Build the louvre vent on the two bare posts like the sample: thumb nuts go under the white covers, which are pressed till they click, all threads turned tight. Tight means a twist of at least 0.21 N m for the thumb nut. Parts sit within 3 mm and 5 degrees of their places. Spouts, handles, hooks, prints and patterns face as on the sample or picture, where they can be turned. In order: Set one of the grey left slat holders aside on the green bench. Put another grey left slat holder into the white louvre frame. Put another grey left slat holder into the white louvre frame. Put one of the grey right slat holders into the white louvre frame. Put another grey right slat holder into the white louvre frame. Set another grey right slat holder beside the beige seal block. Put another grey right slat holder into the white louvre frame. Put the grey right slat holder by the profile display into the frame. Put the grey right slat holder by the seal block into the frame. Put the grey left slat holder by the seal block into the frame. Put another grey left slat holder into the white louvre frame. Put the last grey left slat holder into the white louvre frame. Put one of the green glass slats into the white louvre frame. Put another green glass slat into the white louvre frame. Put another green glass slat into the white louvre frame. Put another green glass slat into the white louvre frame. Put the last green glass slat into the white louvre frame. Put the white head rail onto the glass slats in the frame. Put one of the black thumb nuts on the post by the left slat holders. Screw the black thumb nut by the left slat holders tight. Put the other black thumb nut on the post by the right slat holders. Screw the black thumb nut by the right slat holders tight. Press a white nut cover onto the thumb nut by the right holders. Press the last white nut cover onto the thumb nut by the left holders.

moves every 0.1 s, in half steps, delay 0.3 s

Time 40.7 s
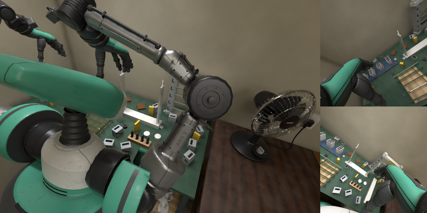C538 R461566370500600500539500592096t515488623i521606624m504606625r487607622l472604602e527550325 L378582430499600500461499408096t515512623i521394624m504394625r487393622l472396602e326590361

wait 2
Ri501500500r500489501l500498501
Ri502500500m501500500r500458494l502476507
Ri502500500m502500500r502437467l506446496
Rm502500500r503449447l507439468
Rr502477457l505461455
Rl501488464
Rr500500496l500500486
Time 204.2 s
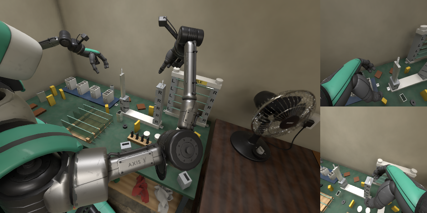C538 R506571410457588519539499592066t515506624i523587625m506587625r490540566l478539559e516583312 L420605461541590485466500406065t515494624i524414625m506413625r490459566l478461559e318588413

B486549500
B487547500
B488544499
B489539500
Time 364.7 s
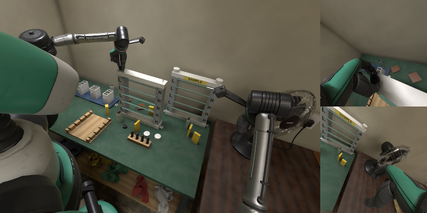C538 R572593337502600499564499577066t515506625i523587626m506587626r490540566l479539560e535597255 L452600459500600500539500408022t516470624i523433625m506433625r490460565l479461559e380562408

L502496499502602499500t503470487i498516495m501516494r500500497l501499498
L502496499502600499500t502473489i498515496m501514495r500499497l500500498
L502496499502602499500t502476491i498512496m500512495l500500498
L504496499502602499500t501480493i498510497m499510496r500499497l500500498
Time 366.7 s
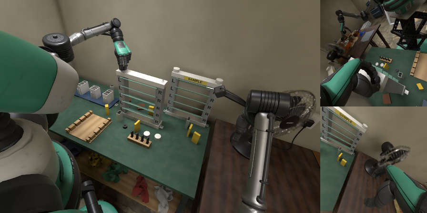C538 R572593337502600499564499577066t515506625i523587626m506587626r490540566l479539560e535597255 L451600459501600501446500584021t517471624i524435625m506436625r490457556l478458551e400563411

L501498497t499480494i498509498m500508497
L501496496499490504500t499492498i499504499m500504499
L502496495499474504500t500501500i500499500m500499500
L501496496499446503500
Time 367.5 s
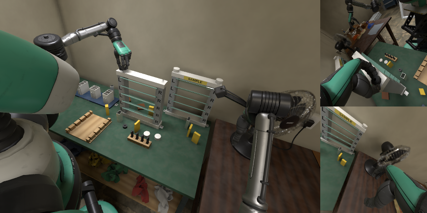C538 R572593337502600499564499577066t515506625i523587626m506587626r490540566l479539560e535597255 L452600459500600501425499566025t515475625i524434625m506435625r490457556l478458551e392564411

L501502497498396501500t499503500r500502506l501502505
L502500499499398498500r500501504l500502504
L502500499499400498500t499500500i499500500r500503504l501502506
L499502498498398501500r500501505
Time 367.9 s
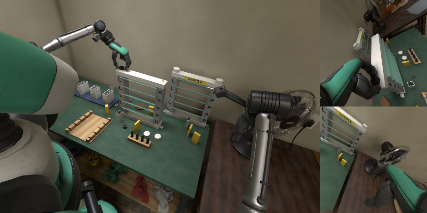C538 R572593337502600499564499577066t515506625i523587626m506587626r490540566l479539560e535597255 L451600459499600500400499497033t516477624i524429625m506430625r490458557l478459551e371573406

L499500498498398501500l501500504
L500500500500398500500r500499503l500500502
L503502501498398501500l500500501
Re500500500 L503502501498398501500r500500501e549456523
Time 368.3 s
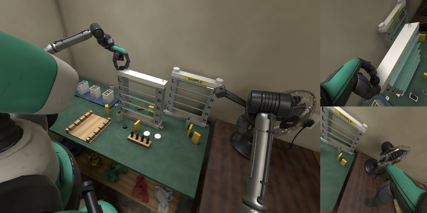C538 R572593337502600499564499577066t515506625i523587626m506587626r490540566l479539560e535597255 L451600458500600500429500430034t515478624i524429625m506429625r490460564l479461558e364579403

L500500500499396503500
L496498501499396503500
L498504501497396503500
L500502500497396503500
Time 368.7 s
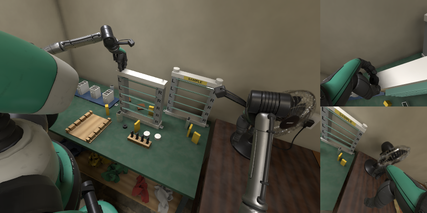C538 R572593337502600499564499577066t515506625i523587626m506587626r490540566l479539560e535597255 L452600459501600501496501400034t515478624i523429625m506429625r490460566l478461559e370574406

L502500499498398501500e590454508
L502500499498408501500e582448498
L499498498498422501500e572442489
L497498499498450501500
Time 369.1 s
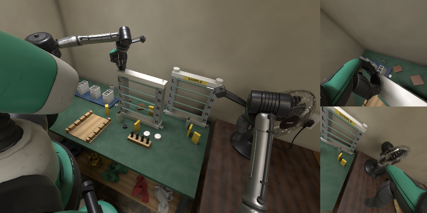C538 R572593337502600499564499577066t515506625i523587626m506587626r490540566l479539560e535597255 L452600459501600501565500424034t515478624i523429625m506429625r490460566l478461559e386563410

L498498501500480500500e519484495
L498500501
hold
hold
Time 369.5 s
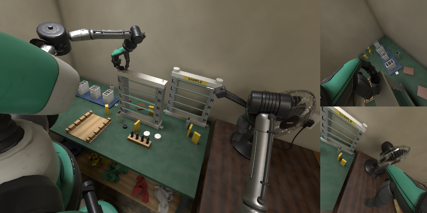C538 R572593337502600499564499577066t515506625i523587626m506587626r490540566l479539560e535598255 L452600459500600501593500463034t515478624i523429625m506429625r490460566l478461559e400554409

hold
L500500500500514500500t500496500i500503500m500505500
L499500498500532500500i500504500
L497498499500560500500t500496500m500505500
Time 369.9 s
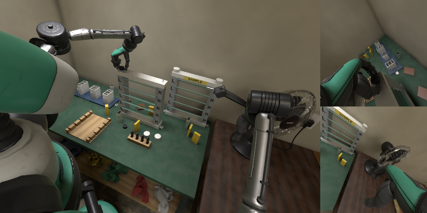C538 R572593337502600499564499577066t515506625i523587626m506587626r490540566l479539560e535597255 L452600459500600501593500463034t515478624i523429625m506429625r490460566l478461559e401553408

L499500498500586500500t500497500i500499500m500500499
L501500497500600500500t500497500e411554500
L500500500502602499500t500494499i500503500m500504499
L500500500502602499500t502480493i499512497m499513496r500500497l501499498
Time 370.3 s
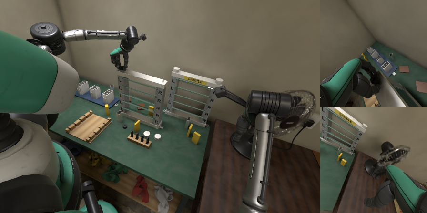C538 R572593337502600499564499577066t515506625i523587626m506587626r490540566l479539560e535597255 L452600459500600500576500435026t515474624i523432625m506433626r490460566l478461559e394554409

L502498499502602499500t503468486i498518494m499519493
L502498499502602499500t503470487i498515495r500500497l501500497
L500498500502602499500t503472488i498513496m500516493r500500497l500500498
L502496499502602499500t502477491i499510497m501513495l500500498
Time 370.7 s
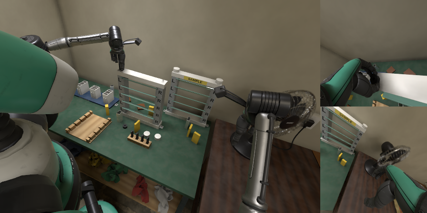C538 R572593337502600499564499577066t515506625i523587626m506587626r490540566l479539560e535597255 L452600459500600500511500401021t516470623i524434625m505433625r490460564l479461558e376566408

L502496499502602499500t501476491r500500497l500500498
L502496499502602499500i498511497r500500497l501499498
L502496499502602499500t501477491i498510497l500499498
L504496499502602499500t501479492i498509498m500513495r500499497l500499498
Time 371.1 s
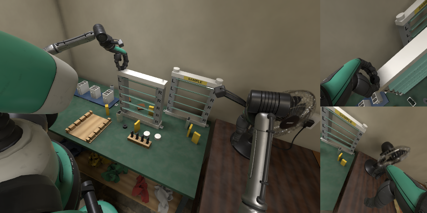C538 R571593337502600499564499577066t515506625i523587626m506587626r490540566l479539560e535597255 L451600459500600500441500420020t516470623i524435624m506434625r490460561l479460555e365578403

L504496499502602499500t501480493i499508498m500512495l500500498
L501496497502602499500t500481494i499506498m499510496l500499498
L501496497502602499500t500482494r500499499e572442523
L501496497503602501500t499484495i499505499m500509497
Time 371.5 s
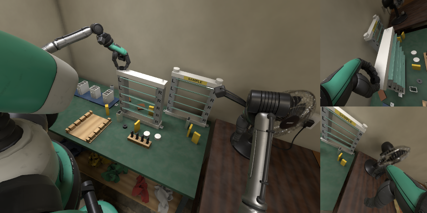C538 R572593337502600499564499577066t515506625i523587626m506587626r490540566l479539560e535597255 L451600459499600500402500482021t516471624i524435625m506434625r490459558l479459553e366577404

L501496497503600501500t500482495i499505499r499499499
L503496497501590502500t500480494i499508498m500511496r499499499
L503496497501576502500t500480493m500511495
L502496495499546503500t499481494i499507498m500510496r500499500
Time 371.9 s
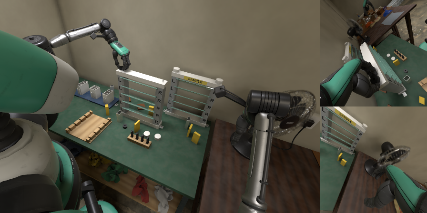C538 R572593337502600499564499577066t515506625i523587626m506587626r490540566l479539560e535597255 L451600459500600501415499553021t516471624i524434625m506434625r490458557l478458551e380566409

Lt498483494m500509496
L501496496t497484494i499506498
Lm500508496
L501496496501498502500t498487496i499504499m500506497
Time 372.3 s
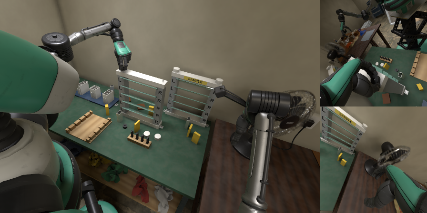C538 R572593337502600499564499577066t515506625i523587626m506587626r490540566l479539560e535597255 L451600459501600501446500584021t517471624i524435625m506435625r490457556l478458551e399563411

L501496496501488502500t500495499i500501500m500502499
L501496497498470501500t501500500i500499500m500499500
L499496498498440501500t501501500i500498500m500499500
L499498496499414503500t501501500i500498500m500498500e389520482
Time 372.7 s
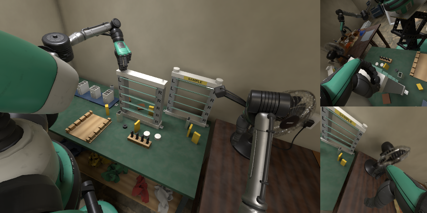C538 R572593337502600499564499577066t515506625i523587626m506587626r490540566l479539560e535597255 L451600459501600501445500583022t517472624i524435625m506435625r490457556l478458551e400563411

L499498496498400501500t501501500i500497500m500497500
L498500494497398499500t501502500i500497500m500496500
L499500496497398499500
L501500497500398500500m500498500r500501502l500501501
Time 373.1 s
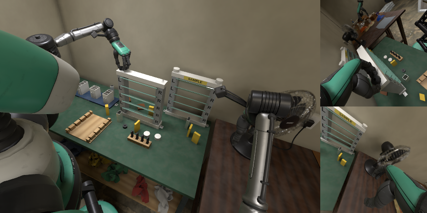C538 R572593337502600499564499577066t515506625i523587626m506587626r490540566l479539560e535597255 L452600459500600501412499548028t516475624i524433625m506433625r490457556l478458551e385565410

L502502499500398500500t499501500i500499500m500499500l501502503
L502502499497398499500t498501500r500502506l501502505
L500500500497398499500m500499500r500501504l500500504
L500500500498398501500i499499500l500501503
